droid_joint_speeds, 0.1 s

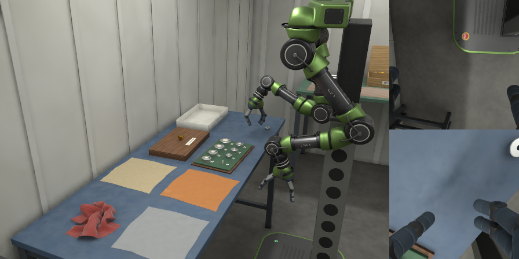R joints 17 -22 134 30 -88 130, 346 -250 948, -2 -2 -100, -79 -61 3, 47, tips 0 -33 146, 12 32 147, -12 31 146. L joints 0 -49 123 0 -103 -6, 115 212 804, 19 -6 -98, -98 7 -20, 126, tips 0 75 145, 12 -74 147, -12 -74 147. Torso joints 698. Base. Camera -122 1648 1690, 38 -85 -38, -92 -40 -1

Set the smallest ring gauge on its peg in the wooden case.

[0.46, 0.20, -0.22, 0.18, -0.21, -0.31, 0.63, 0.000, 0.000, 0.000, 0.000, 0.000, 0.000, 0.000, 0.000, 0.000, 0.02, -0.01, 0.00, -0.01, 0.01, -0.02, 0.00, 0.000, 0.000, 0.000, 0.000, 0.000, 0.000, 0.000, 0.000, 0.000, 0.000, 0.000, 0.000, 0.00]
